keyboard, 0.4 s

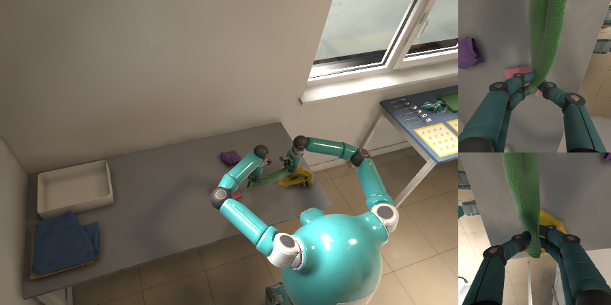R 416 1359 1069, -2 99 10, -34 -11 93, 1, tips 0 -12 146, 12 6 147, -12 6 147. L 213 1359 996, -5 99 10, 33 11 -94, 0, tips 0 10 145, 12 -6 147, -12 -5 147. Base. Camera 1567, 5 76 65, 100 -7 0

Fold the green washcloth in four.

R> d7 f40 s25 k1 l1 x1 L> d7 f39 s25 k1
